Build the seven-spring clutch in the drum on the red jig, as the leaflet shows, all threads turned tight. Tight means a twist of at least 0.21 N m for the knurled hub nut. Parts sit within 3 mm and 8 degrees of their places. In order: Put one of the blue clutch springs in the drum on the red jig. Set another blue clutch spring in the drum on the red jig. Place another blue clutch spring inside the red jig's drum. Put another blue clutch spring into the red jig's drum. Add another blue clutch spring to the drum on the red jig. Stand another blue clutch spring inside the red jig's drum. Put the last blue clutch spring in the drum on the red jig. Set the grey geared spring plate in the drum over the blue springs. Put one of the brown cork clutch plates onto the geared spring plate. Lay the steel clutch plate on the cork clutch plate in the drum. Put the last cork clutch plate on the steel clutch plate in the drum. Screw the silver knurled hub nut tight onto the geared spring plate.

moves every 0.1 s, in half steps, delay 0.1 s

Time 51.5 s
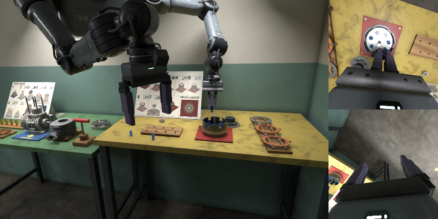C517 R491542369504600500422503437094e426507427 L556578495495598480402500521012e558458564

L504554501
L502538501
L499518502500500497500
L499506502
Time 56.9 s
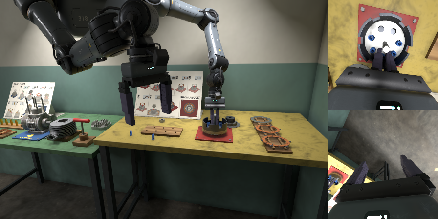C517 R491542369504600500422503437094e426507427 L558597497498598479403503525012e558470559

L500504500
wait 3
L500500500
hold
hold
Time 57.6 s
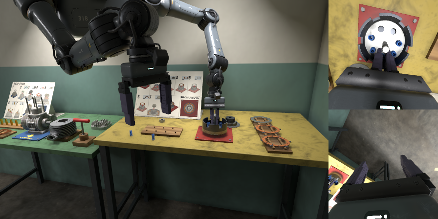C517 R491542369504600500422503437094e426507427 L558597497499598479403504525012e558470559

hold
hold
L500500500500500500510
L500500500500500500505
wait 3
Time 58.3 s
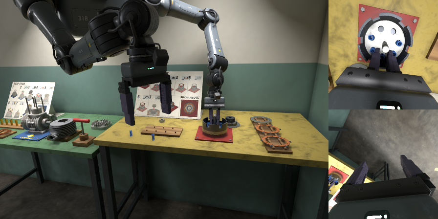C517 R491542369504600500422503437094e426507427 L558597497499598479403504525022e558470559

hold
hold
hold
L500476500
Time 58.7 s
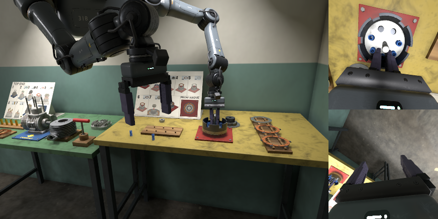C517 R491542369504600500422503437094e426507427 L558597497499598479403504525017e558470559

L498448499
L491424498500498500500
L477414496502494501513
L450424488500492503500
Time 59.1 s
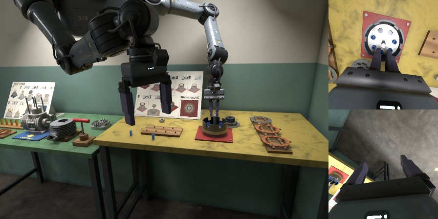C517 R491542369504600500422503437094e426507427 L557584496499598479403504523017e558463562

L424442481499490502500
L405464478500488503500
L398482477500488503500
L396496473500488503500
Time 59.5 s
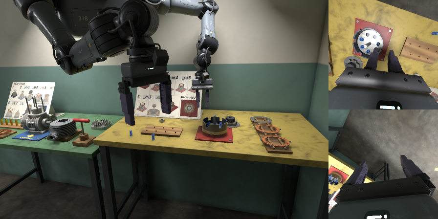C517 R491542369504600500422503437094e426507427 L539573492499598479401503515030e558458564

L396506473502486501500
L398514474502486501500
L396520476499486502500
L399526479499486502500
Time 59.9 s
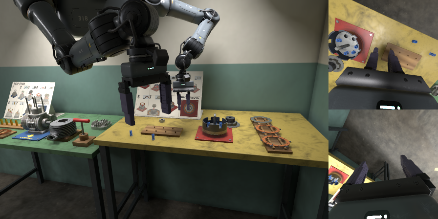C517 R491542369504600500422503437094e426507427 L520574487500598479400502506030e558471558

L401530477500488503500e482588445
L402536476500488503500
L406542477500488500500
L415550482500490500500
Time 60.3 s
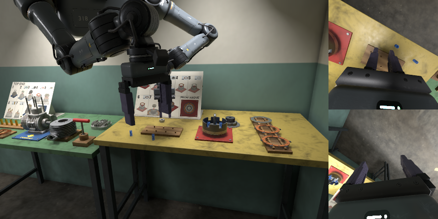C517 R491542369504600500422503437094e426507427 L495582481501598479400500495030e554490547

L428554485502492501500
L461548490
L487536497
L500518500
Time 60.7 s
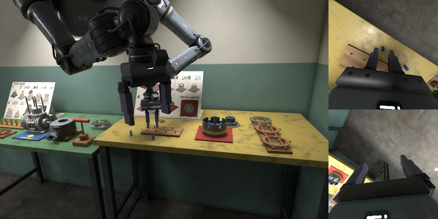C517 R491542369504600500422503437094e426507427 L483593479502598480400500490030e546505539

hold
L500500500499500502500
hold
hold
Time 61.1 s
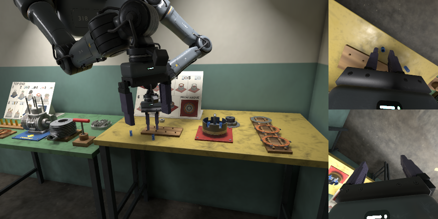C517 R491542369504600500422503437094e426507427 L483594479502598480400500490030e546505539

hold
L499518502
L499538504
L499542504
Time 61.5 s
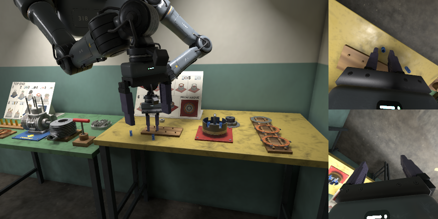C517 R491542369504600500422503437094e426507427 L483597479502598480400500490030e546505539

L500532500
L500518500
hold
hold
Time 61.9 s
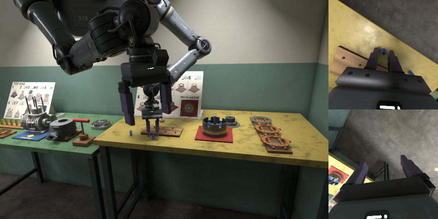C517 R491542369504600500422503437094e426507427 L482603479502598479400500490030e544506538

L500500500500500500470
hold
hold
hold
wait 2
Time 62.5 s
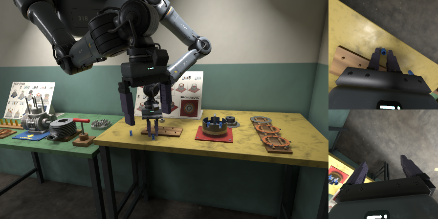C517 R491542369504600500422503437094e426507427 L482603479501598479400499490015e544506538

hold
hold
L510476501
L526454501500498500500
L560450502
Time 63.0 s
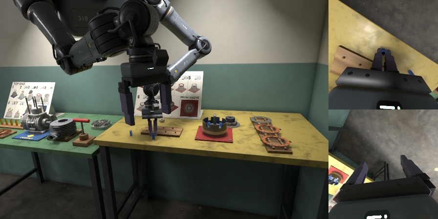C517 R491542369504600500422503437094e426507427 L483601479501598479400499490012e545505539

L587456504500496500500
L601460503
L604464503500496500500
L604470503500496500500
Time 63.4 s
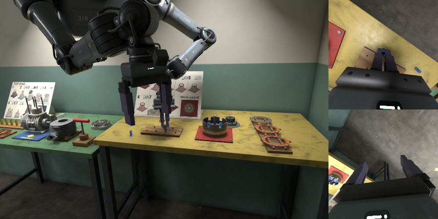C517 R491542369504600500422503437094e426507427 L500591480502598479401500488012e553493545

L604472503501496498500
L605476504501496498500
L606478503500496500500
L606480503500496500500
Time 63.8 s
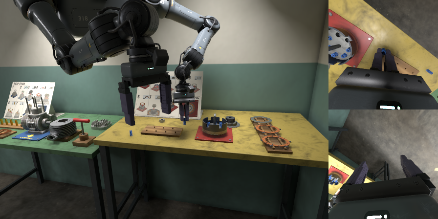C517 R491542369504600500422503437094e426507427 L523584481503598480401500485012e558479552

L608484504500496500500
L608494504500496500500
L602504501498496499500
L575522502
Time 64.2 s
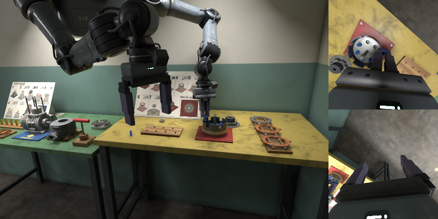C517 R491542369504600500422503437094e426507427 L547581482503598480402500482012e559470556

L546538503500498500500
L520542501
L506534500
L500518500
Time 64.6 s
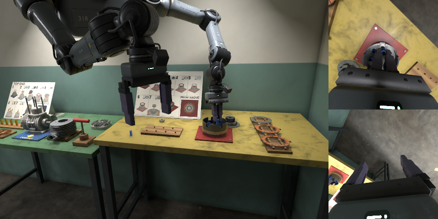C517 R491542369504600500422503437094e426507427 L558588482504598479402499480012e559472554

hold
L499500502
hold
hold
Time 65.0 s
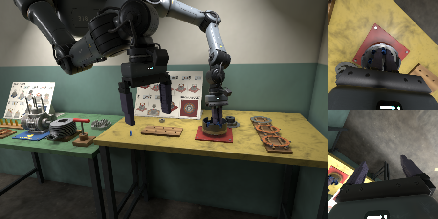C517 R491542369504600500422503437094e426507427 L558590482504598479402500480012e559474554

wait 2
L500508500
L500516500
L500518500
L500516500
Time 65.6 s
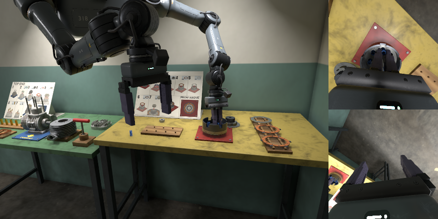C517 R491542369504600500422503437094e426507427 L558593482504598480402500480012e559475553

L500510500
hold
hold
L500504500
L500510500
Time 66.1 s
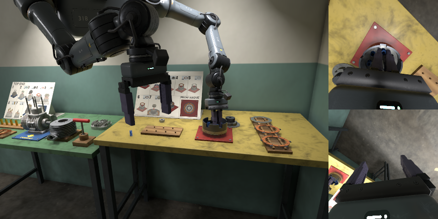C517 R491542369504600500422503437094e426507427 L558594482504598479402500480012e559476553

L500512500
L500510500500500500510
L500506500500500500505
hold
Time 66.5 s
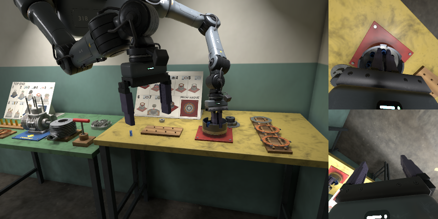C517 R491542369504600500422503437094e426507427 L558597482504598480402500480012e558477552

hold
hold
hold
hold
